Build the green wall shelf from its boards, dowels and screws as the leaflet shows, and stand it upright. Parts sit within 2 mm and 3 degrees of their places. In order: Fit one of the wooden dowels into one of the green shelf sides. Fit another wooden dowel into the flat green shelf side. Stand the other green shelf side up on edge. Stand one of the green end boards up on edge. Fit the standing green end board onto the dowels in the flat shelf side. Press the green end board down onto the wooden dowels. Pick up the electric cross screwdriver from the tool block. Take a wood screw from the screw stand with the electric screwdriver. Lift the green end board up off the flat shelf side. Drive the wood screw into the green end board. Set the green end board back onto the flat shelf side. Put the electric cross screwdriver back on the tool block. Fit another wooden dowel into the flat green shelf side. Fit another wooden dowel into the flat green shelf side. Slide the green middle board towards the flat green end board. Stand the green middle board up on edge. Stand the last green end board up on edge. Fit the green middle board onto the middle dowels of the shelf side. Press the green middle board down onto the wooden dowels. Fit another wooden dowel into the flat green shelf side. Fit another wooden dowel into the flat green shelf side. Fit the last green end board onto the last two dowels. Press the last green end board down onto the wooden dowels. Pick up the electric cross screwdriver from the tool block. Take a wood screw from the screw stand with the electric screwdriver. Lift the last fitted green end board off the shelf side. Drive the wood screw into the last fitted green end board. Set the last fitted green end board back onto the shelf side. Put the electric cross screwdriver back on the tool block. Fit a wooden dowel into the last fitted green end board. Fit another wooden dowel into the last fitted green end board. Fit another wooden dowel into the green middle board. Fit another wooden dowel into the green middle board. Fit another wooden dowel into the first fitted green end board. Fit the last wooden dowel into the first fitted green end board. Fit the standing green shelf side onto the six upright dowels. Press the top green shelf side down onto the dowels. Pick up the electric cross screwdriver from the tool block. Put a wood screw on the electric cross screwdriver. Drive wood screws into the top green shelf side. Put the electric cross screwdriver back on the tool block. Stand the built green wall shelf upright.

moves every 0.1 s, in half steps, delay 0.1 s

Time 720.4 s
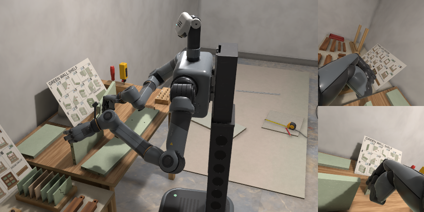C529 R424737665458591501436470571000t524544581i524548624m506544575r487540567e498715728 L391719585422545544550502587000t524456581i523453623m506456575r487460567e511728539

hold
Le504510513
hold
hold
R500496500500498500500
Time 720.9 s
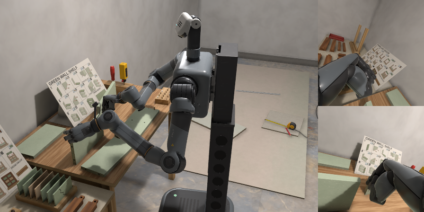C529 R424737665458591501436470571000t524544581i524548624m506544575r487540567e498715728 L391719585422545544550502587000t524456581i523453623m506456575r487460567e512731542

R499482504501492496500
R499464506503486492500
R501446508506478489500
R500432512506472487500e492458533
R498422514507468483500e490452535
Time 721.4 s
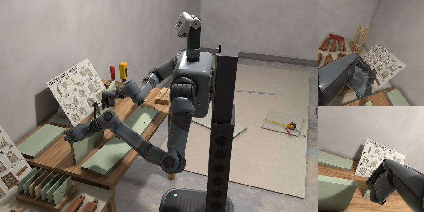C529 R424729666464593498426472561000t524544581i524548624m506544575r487540567e497709733 L391719585422545544550502587000t524456581i523453623m506456575r487460567e512731542

R498418514507468483500e491452531
R498418512507466483500e490454525
R498418512507466483500e490454523
R499418516507468483500e491454519
R500416522507472485500
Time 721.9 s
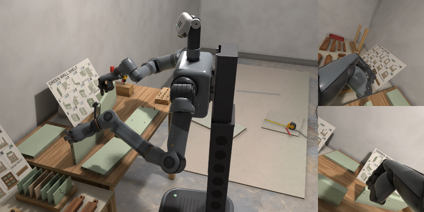C529 R424707670480598496407483533000t524544581i524548624m506544575r487540567e495697740 L391719585422545544550502587000t524456581i523453623m506456575r487460567e512731542

R502418539504478489500
R503420555503484492500
R504426574503490494500
R506436586503490494500
R506450596503488494500
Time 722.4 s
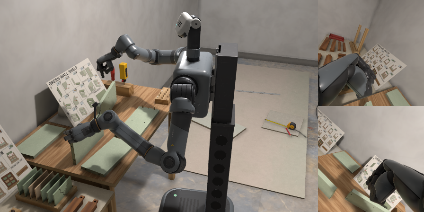C529 R425686684489599497402490516000t524544581i524548624m506544575r487540567e499688748 L391719585422545544550502587000t524456581i523453623m506456575r487460567e512730542

R505460602503486492500
R504464606503486492500
R504466606503484492500
R503468600503484492500
R505470592503486492500
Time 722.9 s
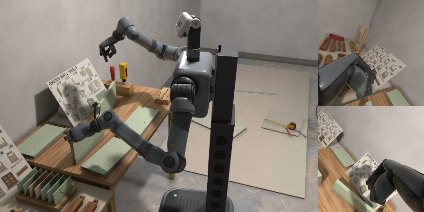C529 R428676712496600498400496502000t524544581i524548624m506544575r487540567e511684757 L391719585422545544550502587000t524456581i523453623m506456575r487460567e512730542

R504474574503490494500
R503482551503494494500
R502492527
hold
hold
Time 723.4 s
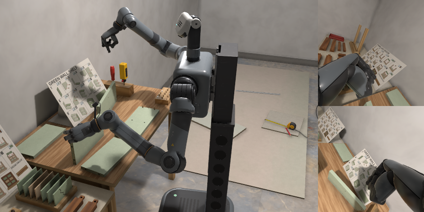C529 R429671727500600500400500495000t524544581i524548624m506544575r487540567e514681758 L391719585422545544550502587000t524456581i523453623m506456575r487460567e512730542

hold
Lt500499502i500496502m500500501
Lt499500514i502482504m500499511r500501505
R500498500500498500500 Lt496517536i503463504m500489531r500497526
Lt494545541i504453501m500460546r498471550
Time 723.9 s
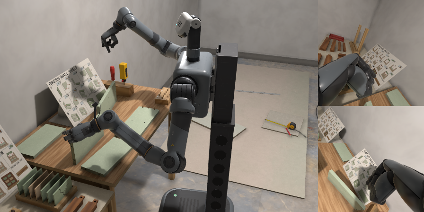C529 R429671726500600500400500494000t524544581i524548624m506544575r487540567e514681758 L391719585422545544550502587000t523457596i525439627m506455588r487462574e512730542

Lt495553527i504456496m500441537r496444549
Lm500448518r495443529
Lt499521498i502485496r497462506
Lm500489499r498484498
Lr499489498
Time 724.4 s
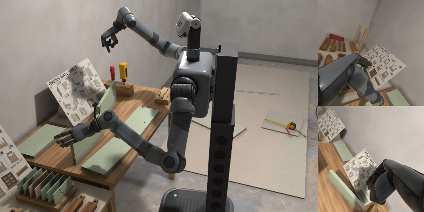C529 R429671726500600500400500494000t524544581i524548624m506544575r487540567e514681758 L391719585422545544550502587096t517511622i529396624m506394624r483400622e512730542

hold
L500490500500504500500t500489501i499506501m500506500r500504499
L498472498502510500500t500484501i499512501m500512500r501511500
L497448493502520500500t500484501m500513500r501511500
L497428493500528500500t500487500i499511500m500513500r501511500e489454447
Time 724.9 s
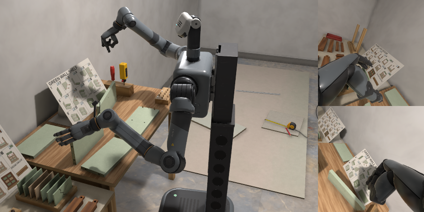C529 R429671727500600500400500494000t524544581i524548624m506544575r487540567e514681758 L391713585426544550556501583078t517498623i528405625m506403624r483404621e512728539

L497412491500534500500t500493500i499512500m500513500r501512500e484436437
L497404491500538498500t500497500i499506500m500507500r501507500e482426436
R500500500 L495400493502540498500t500483499i499507500m500504500r501506500e482420440
L495400495502538500500t500497500i500501500m500501500r500501500e483414446
L495418493500538500500t500492500i500505500m500503500r500504500e489420456
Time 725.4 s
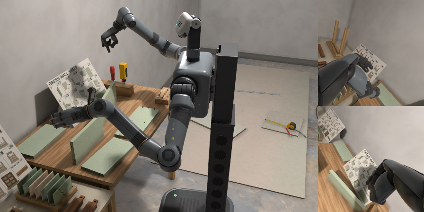C529 R429671726500600500400500494000t524544581i524548624m506544575r487540567e514681758 L390688584447544573581501559051t517483623i527416625m506414624r484415621e506708523

L495458491500540498500t500505500i500502500m500504500
L496510489502540498500m500503500
L494560489502538500500
L493592491500538500500
L493604491500538498500t500501500e493512507
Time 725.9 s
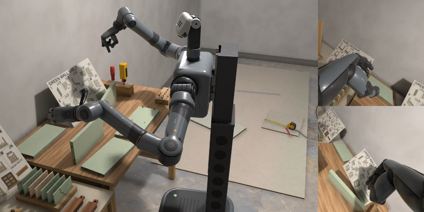C529 R429671726500600500400500494000t524544581i524548624m506544575r487540567e514681758 L390693583477544587597501525053t517488623i527418625m506418624r484418621e507698517

L493604493500538498500e478536521
L495604495500538498500e468552533
L496602497500538498500
L496600499500540498500
L496598499500540500500
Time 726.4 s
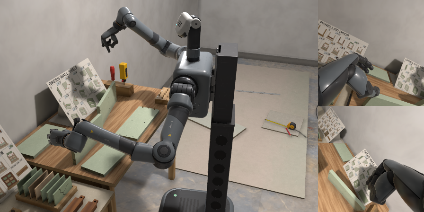C529 R429671726500600500400500494000t524544581i524548624m506544575r487540567e514681758 L389720582509543590599500490054t517488623i527418625m506418624r484418621e498710527

L496592499500536500500
L498580500500532500500
L498562498500524500500
L500540498498516500500
L500516498
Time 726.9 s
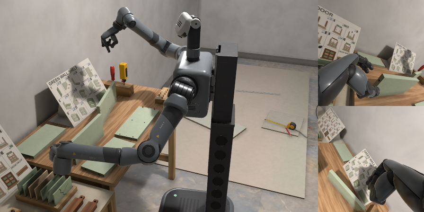C529 R428671726500600500400500494000t524544581i524548624m506544575r487540567e514681758 L389739582532542585593501464054t517488623i527418625m506418624r484418621e485713537

L500504500
hold
hold
L498492514
L496486526
